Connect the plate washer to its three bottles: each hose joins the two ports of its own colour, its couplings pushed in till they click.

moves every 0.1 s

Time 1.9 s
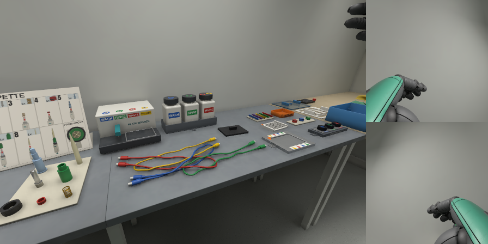C522 R558488299407493535536472589096t515488623i521606624m504606625r487607622l472604602e604583245 L463465325577502564560530426096t515512623i521394624m504394625r487393622l472396602e406550281 E504505

hold
R500497499e502497497 L500497499
R500492498e507490490 L500492497e507496501
R500486497501500500500e509483484 L500485496501500500500e511491501
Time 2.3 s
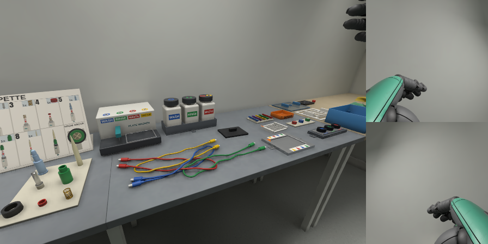C522 R558488300407493535536472589096t515488623i521606624m504606625r487607622l472604602e606583244 L463465325577501563560530426096t515512623i521394624m504394625r487393622l472396602e407551282 E504505

R500480496e508477482 L500480496e511487498
R500476497e507472482 L500476497e511482496
R499472498e507467483 L499472498e511477496
R500474499500500500500e505469485 L500474500500500500500e509478495
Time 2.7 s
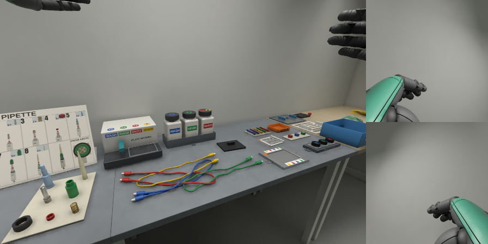C519 R558489305407493535536471589096t515488623i521606624m504606625r487607622l472604602e610583244 L463466330577501563560530426096t515512623i521394624m504394625r487393622l472396602e412555287 E504505

R500476500e504472487 L500476500e508480494
R500480501e501476488 L500480501e506483493
R500480501e501476488 L500480500e505482493
R500479500e501475489 L500479500e506481493
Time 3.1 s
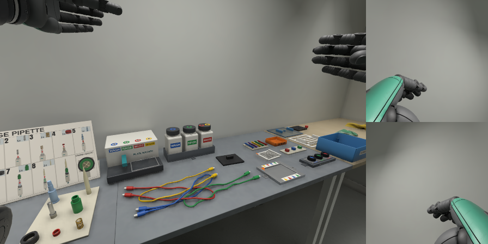C516 R559492311407492535536471589096t515488623i521606624m504606625r487607622l472604602e611584244 L464469336578501563560530426096t515512623i521394624m504394625r487393622l472396602e416559291 E504505

R500478500e502474489 L499478500e506481494
R500478500e502474490 L500479501e506481494
R500480500e501476490 L500481501e505482494
R500480501e501476491 L500481501e506482494
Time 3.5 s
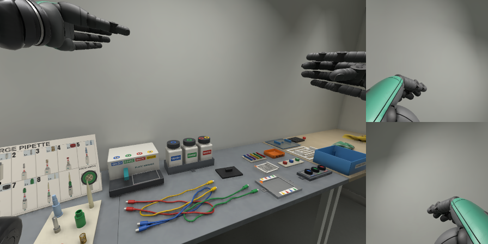C513 R559495316407492535536471589096t515488623i521606624m504606625r487607622l472604602e612584246 L464471342578501563560530426096t515512623i521394624m504394625r487393622l472396602e418562293 E504505

R500481501e501476491 L500480501e506481495
R500480501e502475491 L500480501e506481495
R501480501e503475491 L500480501e507481495
R500480501e503474492 L500480501e507481496
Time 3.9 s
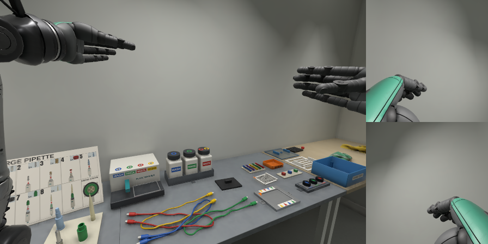C511 R560497321407492535536471589096t515488623i521606624m504606625r487607622l472604602e613585247 L465473347578501563560530426096t515512623i521394624m504394625r487393622l472396602e421565296 E504505

R500481501e502476492 L500481501499500500500e507482496
R500481501499500500500e502475491 L500482501e508482496
R500482501e503475489 L500482501e509483495
R500486501e502478488 L500486502e508487494
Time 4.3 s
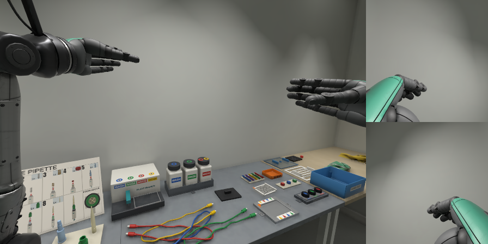C509 R560499326407493535536472589096t515488623i521606624m504606625r487607622l472604602e615584247 L465476351578501563560530426096t515512623i521394624m504394625r487393622l472396602e425568298 E504505

R500491501e503484490 L500492502e509493497
R500497501e504491493 Le509498500
hold
hold
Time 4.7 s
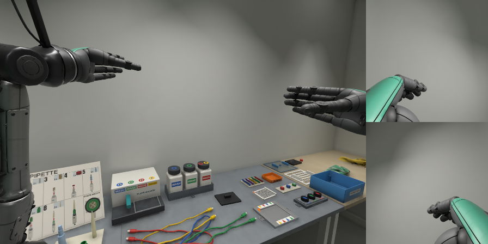C508 R560502327407493535536472589096t515488623i521606624m504606625r487607622l472604602e616583245 L465478353578501563560530426096t515512623i521394624m504394625r487393622l472396602e428570298 E504505

L500498500
R500498499
hold
B502497502
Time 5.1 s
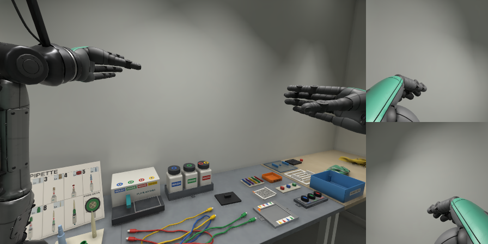C508 R560501327407493535536472589096t515488623i521606624m504606625r487607622l472604602e616583245 L465478353578501563560530426096t515512623i521394624m504394625r487393622l472396602e428569299 E504505

B506491505
B512484509
B517477513
B522470516
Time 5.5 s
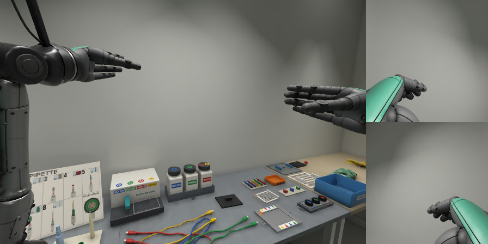C508 R560501327407493536536472589096t515488623i521606624m504606625r487607622l472604602e615583244 L465478353578501563560530426096t515512623i521394624m504394625r487393622l472396602e428569298 E504505

B526465519
B530460522
B533456526
B536451528
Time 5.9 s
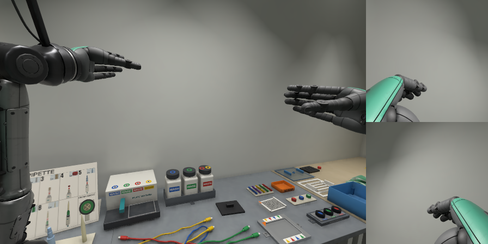C508 R560501327407493535536472589096t515488623i521606624m504606625r487607622l472604602e614583242 L465478353578501563560530426096t515512623i521394624m504394625r487393622l472396602e427569298 E504505

B539448530
B542445531
B543443532
B544442533
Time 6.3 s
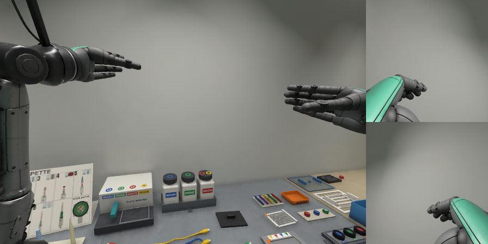C508 R560501327407493536536472589096t515488623i521606624m504606625r487607622l472604602e613583242 L465478353578501563560530426096t515512623i521394624m504394625r487393622l472396602e426569297 E504505

B544441534
B544442533
B543443532
B542445531
